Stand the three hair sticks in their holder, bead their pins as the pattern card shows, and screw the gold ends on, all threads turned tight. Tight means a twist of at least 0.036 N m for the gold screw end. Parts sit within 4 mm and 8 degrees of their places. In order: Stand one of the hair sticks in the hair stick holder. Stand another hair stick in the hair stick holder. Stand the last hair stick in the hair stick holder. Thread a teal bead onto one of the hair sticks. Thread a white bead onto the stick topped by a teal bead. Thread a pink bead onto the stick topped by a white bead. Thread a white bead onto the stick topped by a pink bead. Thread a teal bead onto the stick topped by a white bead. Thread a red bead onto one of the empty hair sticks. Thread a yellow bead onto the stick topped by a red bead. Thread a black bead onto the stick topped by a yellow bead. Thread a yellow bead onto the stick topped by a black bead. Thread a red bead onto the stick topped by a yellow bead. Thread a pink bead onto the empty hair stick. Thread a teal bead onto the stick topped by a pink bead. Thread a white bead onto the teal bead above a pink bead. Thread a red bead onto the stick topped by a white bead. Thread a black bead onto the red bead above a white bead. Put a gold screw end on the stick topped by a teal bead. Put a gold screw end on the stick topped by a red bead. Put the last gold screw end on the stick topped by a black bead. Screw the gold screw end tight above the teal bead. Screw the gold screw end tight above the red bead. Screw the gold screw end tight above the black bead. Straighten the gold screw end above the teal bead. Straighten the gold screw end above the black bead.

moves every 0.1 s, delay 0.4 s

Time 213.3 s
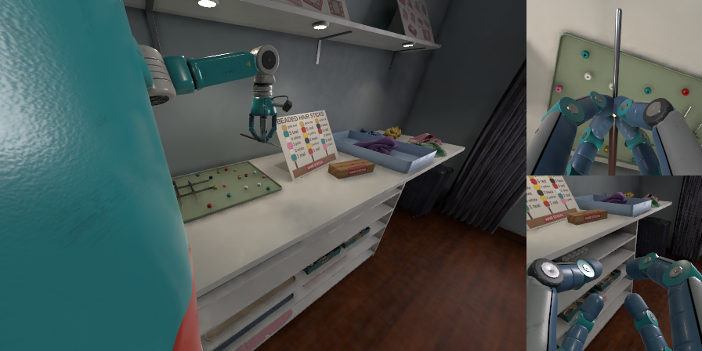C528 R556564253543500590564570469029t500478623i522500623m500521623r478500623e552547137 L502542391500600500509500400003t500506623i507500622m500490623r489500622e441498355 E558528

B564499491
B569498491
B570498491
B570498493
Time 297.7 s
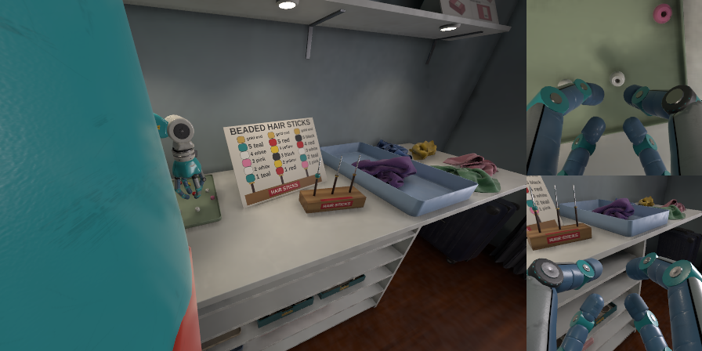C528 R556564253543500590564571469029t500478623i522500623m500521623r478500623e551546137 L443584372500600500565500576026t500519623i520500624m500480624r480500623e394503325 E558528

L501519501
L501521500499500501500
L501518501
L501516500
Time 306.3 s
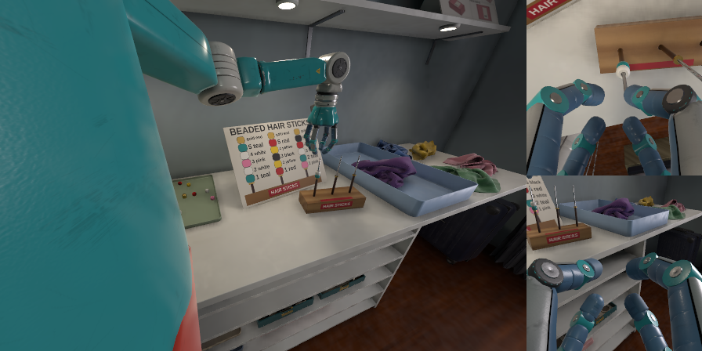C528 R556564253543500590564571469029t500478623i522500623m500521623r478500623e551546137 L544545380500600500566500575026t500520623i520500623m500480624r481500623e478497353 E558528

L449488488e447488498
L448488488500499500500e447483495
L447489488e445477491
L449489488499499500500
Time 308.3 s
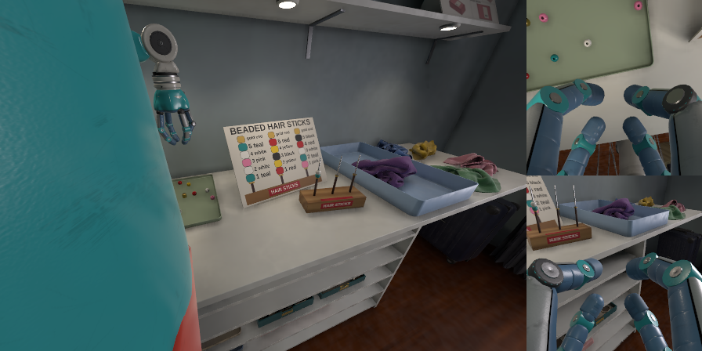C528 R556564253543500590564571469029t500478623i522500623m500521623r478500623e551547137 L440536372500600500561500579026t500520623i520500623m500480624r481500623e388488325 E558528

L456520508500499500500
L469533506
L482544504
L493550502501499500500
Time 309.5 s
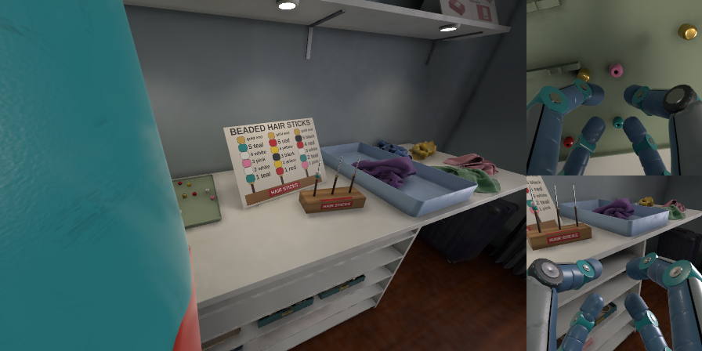C528 R556564253543500590564571469029t500478623i522500623m500521623r478500623e551547137 L406580378500600500558501581026t500520623i520500623m500480624r481500623e387506312 E558528

L500509501500499499500
L500519501
L500521501
L500518501
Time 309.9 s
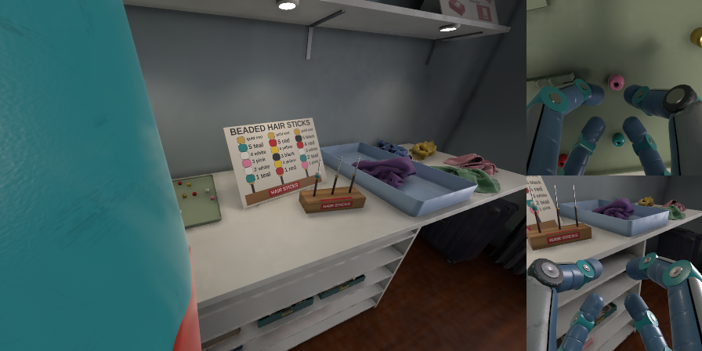C528 R556564253543500590564571469029t500478623i522500623m500521623r478500623e551547137 L406586378500600500558500581026t500520623i520500623m500480624r481500623e389510312 E558528

L500515501
L500513500
L500508500
hold
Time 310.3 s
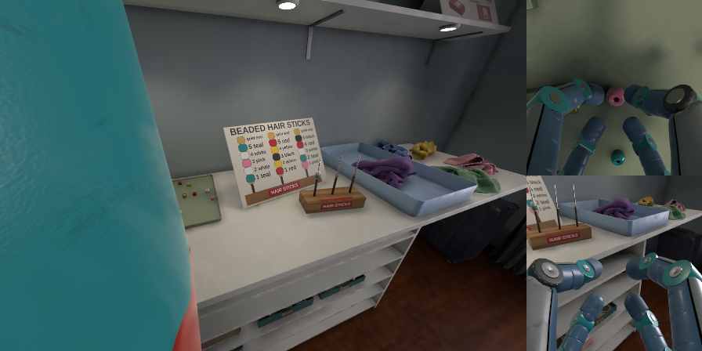C528 R556564253543500590564571469029t500478623i522500623m500521623r478500623e551547137 L406593379501600500557500582026t500520623i520500623m500480624r481500623e391513313 E558528

hold
Lt500496500i496500500m500505500r504500500
Lt500495500i495500500m500506500r505500500
Lt500495500i495500500r505500500
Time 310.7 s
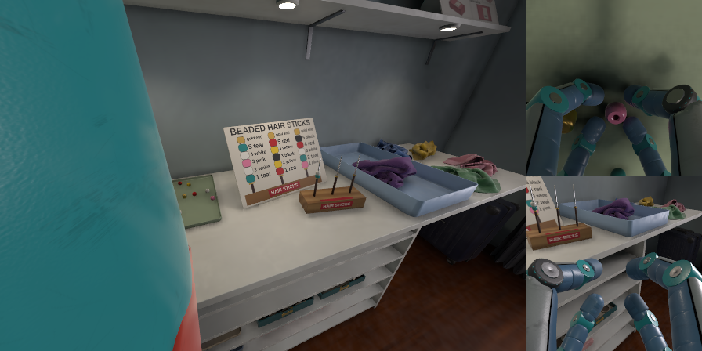C528 R556564253543500590564571469029t500478623i522500623m500521623r478500623e551547137 L406598379500600500558500582026t500520623i520500623m500480623r481500623e394516314 E558528

Lt500495500i494500500m500506499r505500500
Lt500495500i494500500m500506500r505500500
Lt500495500i494500500m500506500r506500500
Lt500498499i497500498m500503498r503500498
Lt500495497i492500495m500508495r508500495
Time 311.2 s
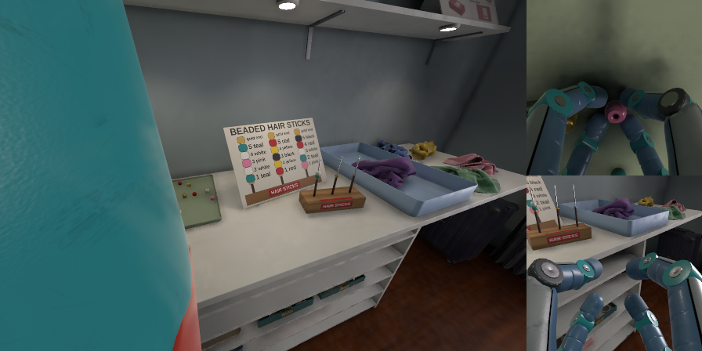C528 R556564253543500590564571469029t500478623i522500623m500521623r478500623e551547137 L406598379500600500558500582017t500515623i516500623m500485624r484500623e394516314 E558528

L500497500
L500482499i493500496
L500466499r507500497
L500455499
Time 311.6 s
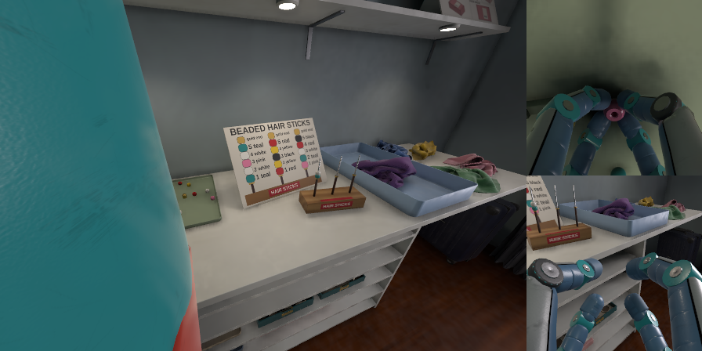C528 R556564253543500590564571469029t500478623i522500623m500521623r478500623e551547137 L406598379500600500558500582013t500513624i513500624m500487625r487500624e394516314 E558528

L500448500500501500500e484476496
L500445500
L500445500
L500446500500501500500
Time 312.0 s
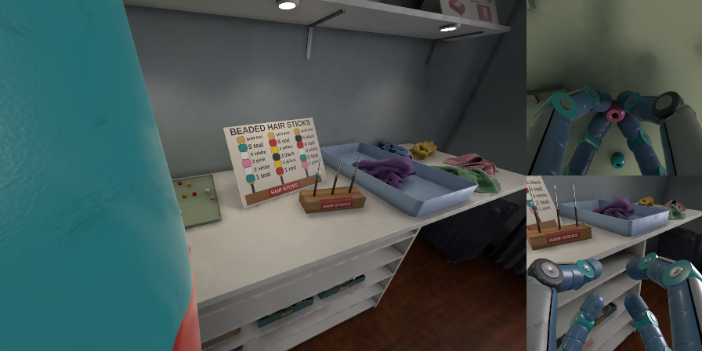C528 R556564253543500590564571469029t500478623i522500623m500521623r478500623e551547137 L406591379500600500558500582012t500512623i512500623m500487623r487500623e391512313 E558528

L502447500
L511449500
L521454499499501500500
L535468499e505492513
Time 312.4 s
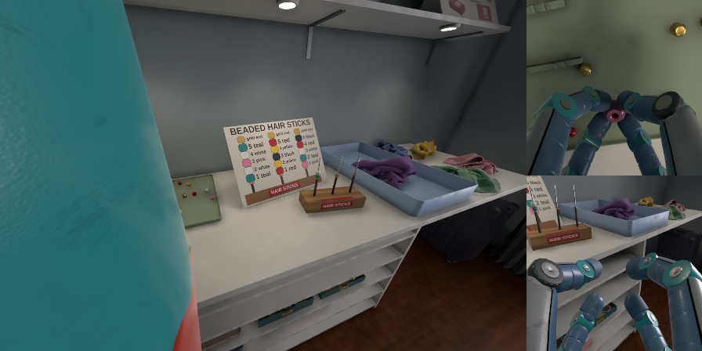C528 R556564253543500590564571469029t500478623i522500623m500521623r478500623e551547137 L406568379500600500558500581012t500512623i512500623m500487623r487500623e384500312 E558528

L546481500500501500500
L552491500
L554497500500501500500
L554499500
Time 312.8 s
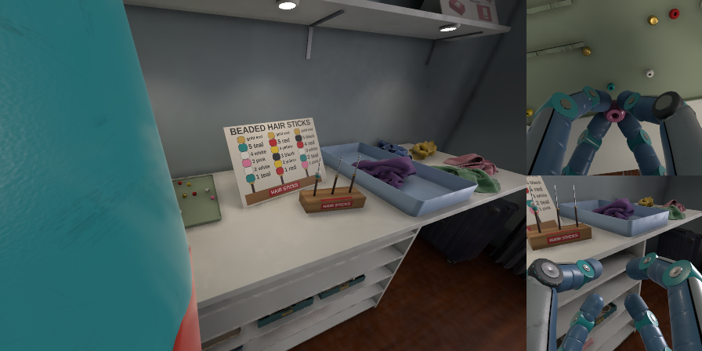C528 R556564253543500590564571469029t500478623i522500623m500521623r478500623e551547137 L410547379500600500559500580012t500512623i512500623m500487623r487500623e381490313 E558528

L553499500500501499500i494500498
L553498499500501499500
L553498499
L554498500500501500500
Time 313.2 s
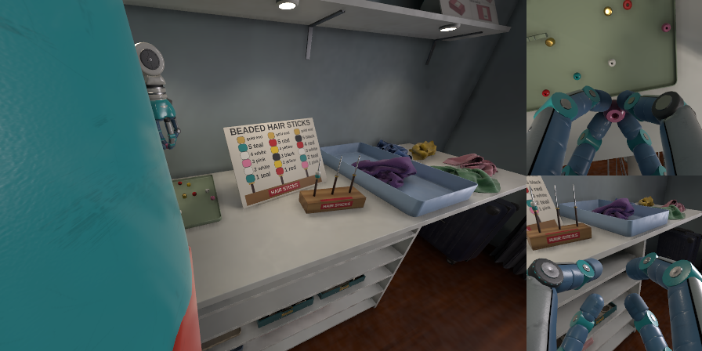C528 R556564253543500590564571469029t500478623i522500623m500521623r478500623e551547137 L432542378500600500560500580012t500512623i512500623m500487623r487500623e387489322 E558528

L553499500
L553498500500501499500e535502526
L553498500e538508524
L553499500e542514522
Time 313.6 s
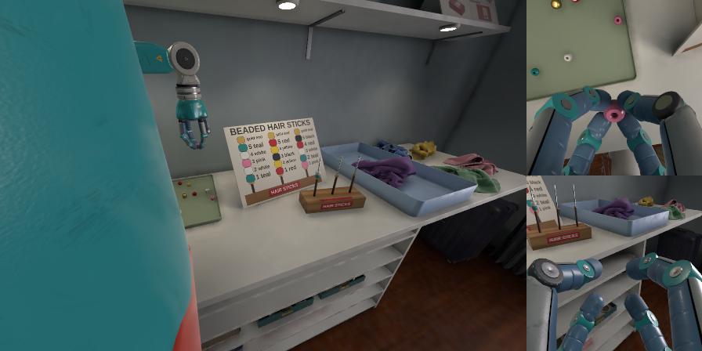C528 R556564253543500590564571469029t500478623i522500623m500521623r478500623e551547137 L455542378500600500562500579012t500512623i513500623m500487623r487500623e397488335 E558528

L553499500
L554498499500501499500
L553498499
L554498499
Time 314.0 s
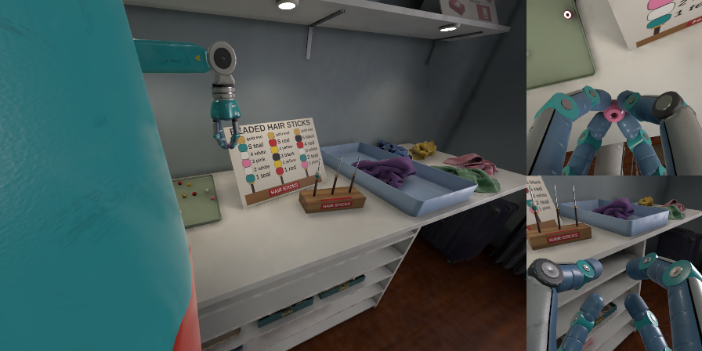C528 R556564253543500590564571469029t500478623i522500623m500521623r478500623e551547137 L478542378500600500563500578012t500512623i513500624m500487623r487500623e413487347 E558528

L553498500500501500500
L553498500
L554499499501501499500
L554499499501501499500
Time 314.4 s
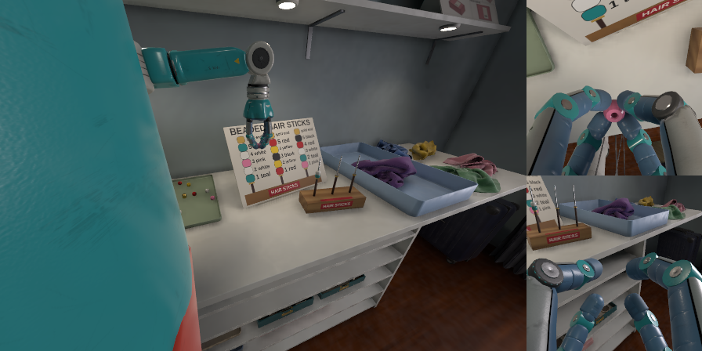C528 R556564253543500590564571469029t500478623i522500623m500521623r478500623e551547137 L501542378500600500563500577012t500512623i513500624m500487623r487500623e433495354 E558528

L552498499
L549498499500501500500
L543499499
L525498500
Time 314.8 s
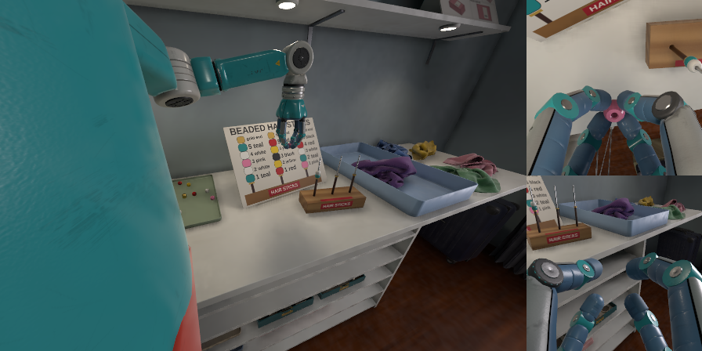C528 R556564253543500590564571469029t500478623i522500623m500521623r478500623e551547137 L525542378500600500564500576012t500512623i513500624m500487623r487500623e456499356 E558528

L508498500
hold
hold
L499509505
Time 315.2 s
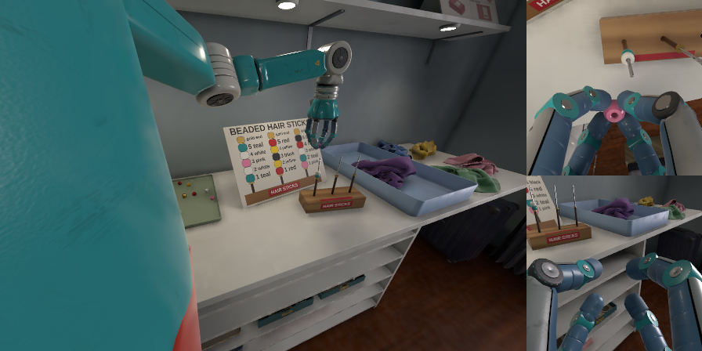C528 R556564253543500590564571469029t500478623i522500623m500521623r478500623e550547137 L546542377500600500566501576012t500512623i513500624m500487623r487500623e478497353 E558528

L498519510e502509496
L498518508
L499511503
L500507500
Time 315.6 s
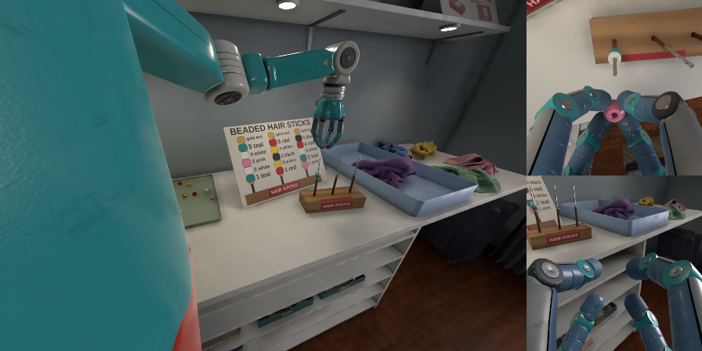C528 R556564253543500590564571469029t500478623i522500623m500521623r478500623e551547137 L548542377500600500566500576012t500512623i513500624m500487623r487500623e481497352 E558528

L500506499
L500506499
L499506500
L499503500t500494497i493500496m500507497r506500497
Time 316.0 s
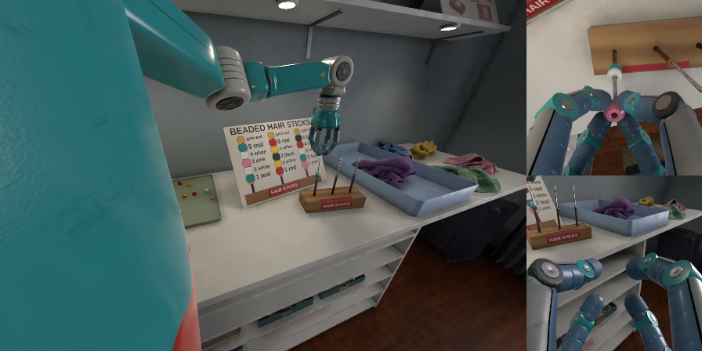C528 R556564253543500590564571469029t500478623i522500623m500521623r478500623e551547137 L548549381500600500565500576012t500512623i513500624m500487623r487500623e482500351 E558528

hold
hold
hold
L499511499
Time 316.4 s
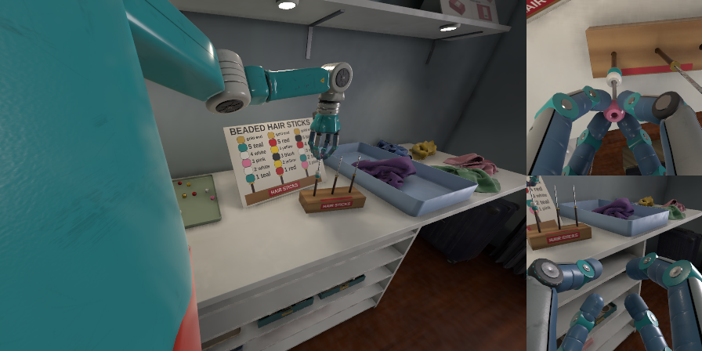C528 R556564253543500590564571469029t500478623i522500623m500521623r478500623e551547137 L548552380500600500565500576012t500512623i513500624m500487623r487500623e482501351 E558528

L499523500
L499524500
L500517500
L500509499
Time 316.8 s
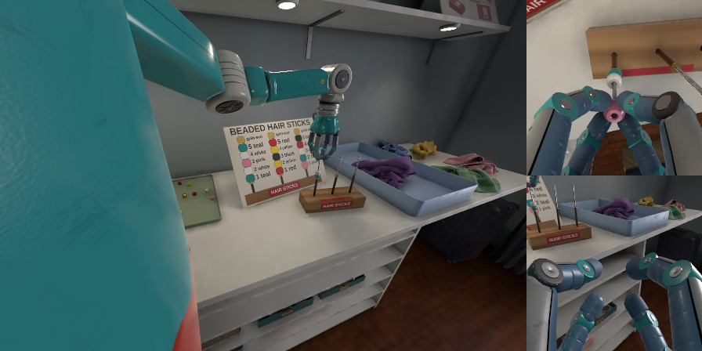C528 R556564253543500590564571469029t500478623i522500623m500521623r478500623e551547137 L548553380500600500565500576012t500512623i512500623m500487623r487500623e482501351 E558528

hold
hold
hold
L499498500t500497499i497500499m500504499r503500499
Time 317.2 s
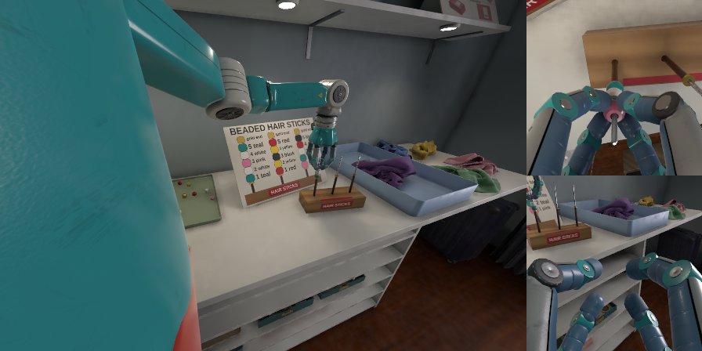C528 R556564253543500590564571469029t500478623i522500623m500521623r478500623e551547137 L548562380500600500565500576012t500512623i512500623m500487623r487500623e482504349 E558528

Lt500499500i499500500m500501500r501500500
L499497500t500502500i501500500m500499500r498500500
Lt500503500i503500500m500497500r497500500
L500495500t500504499i504500499m500496499r496500499
L500491499t500505500i506500500m500494500r495500500
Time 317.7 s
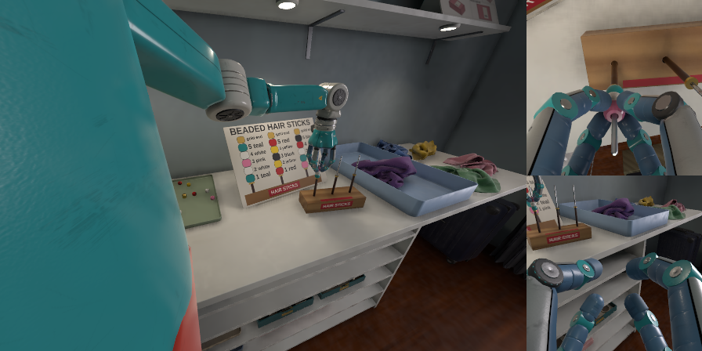C528 R556564253543500590564571469029t500478623i522500623m500521623r478500623e551547137 L548563380500600500565500576012t500512623i512500623m500487624r487500623e483505349 E558528

L500478499m500495500r496500500
L498465499t500503500m500497500
L490459495
L479462489
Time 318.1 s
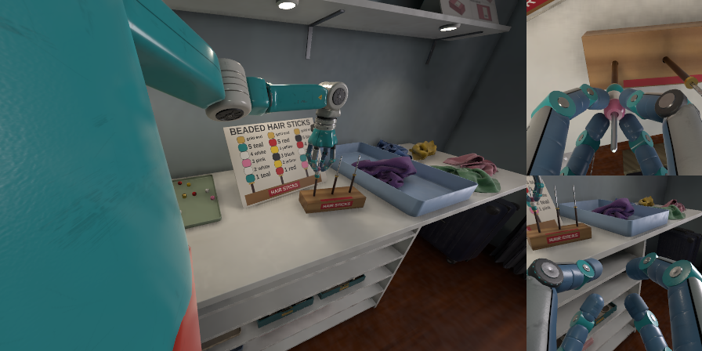C528 R556564253543500590564571469029t500478623i522500623m500521623r478500623e551547137 L547562381500600500565500576017t500515623i515500623m500485624r484500623e482504349 E558528

L466477483e460504508
L457491478500499500500e451508506
L453499477e446499506
L452499476e445491505
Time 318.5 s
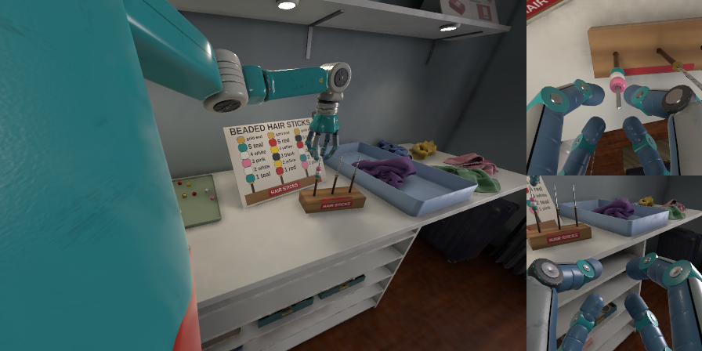C528 R556564253543500590564571469029t500478623i522500623m500521623r478500623e550547137 L546550380500600500566500576026t500520623i520500623m500480623r481500623e479500352 E558528

L452500475499499500500e447492501
L453500475
L453500476499499500500
L453499476
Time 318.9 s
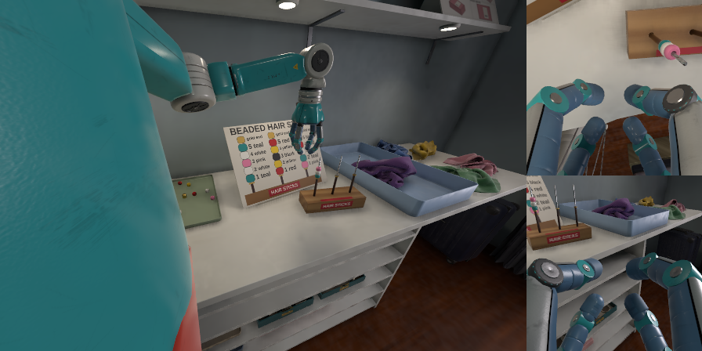C528 R556564253543500590564571469029t500478623i522500623m500521623r478500623e551547137 L530544372501600501565499576026t500520623i520500623m500480623r480500623e459501355 E558528

L453499476500499501500
L453499479e453474487
L454499492499499500500e457471484
L456500507e460472482
